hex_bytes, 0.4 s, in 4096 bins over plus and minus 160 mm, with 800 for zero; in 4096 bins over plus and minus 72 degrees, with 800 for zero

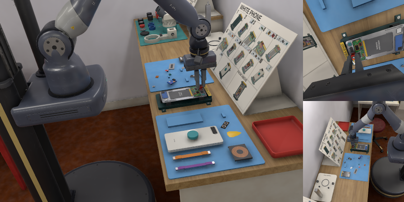R 126 541 943, 1 100 0, -99 1 -11, 11. Base. Camera 593, -6 53 84, 99 12 0

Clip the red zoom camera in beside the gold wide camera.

80580083C800800800ED5800800800
